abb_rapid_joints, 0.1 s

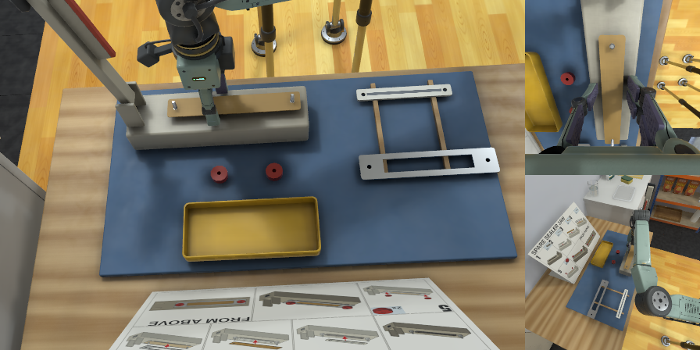R joints -13 107 82 92 73 97 17, 655 -304 891, 0 0 -100, -99 14 0, 48. Torso joints 556. Camera 1113 -260 1580, -42 2 -91, 16 98 -6
MoveAbsJ [-12.8,106.5,81.8,92.1,73.3,97.4,16.5], vmax, fine, tool0;
g_MoveTo 48.1;
Set_torso [555.8];

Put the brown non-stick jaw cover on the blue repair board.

g_MoveTo 28.0;
